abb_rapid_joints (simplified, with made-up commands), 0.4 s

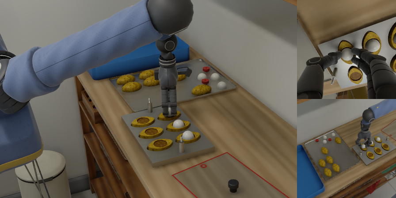R joints 126 40 -126 123 -66 16 -71, 641 -223 54, 1 0 -100, -52 -85 0, 26, tips 0 -24 177, 15 23 178, -15 25 178. Torso joints 536. Base. Camera -160 -1623 958, 40 79 -47, 87 -48 -6
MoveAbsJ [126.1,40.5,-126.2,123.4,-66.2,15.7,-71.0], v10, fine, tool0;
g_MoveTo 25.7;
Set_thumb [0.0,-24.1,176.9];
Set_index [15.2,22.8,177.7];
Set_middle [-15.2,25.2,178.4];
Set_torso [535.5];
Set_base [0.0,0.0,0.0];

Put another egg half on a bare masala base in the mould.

MoveAbsJ [126.1,40.5,-126.2,123.5,-66.2,15.7,-71.0], v10, fine, tool0;
g_MoveTo 22.6;
Set_thumb [0.0,-23.1,176.9];
Set_index [15.2,21.8,177.7];
Set_middle [-15.2,24.2,178.5];
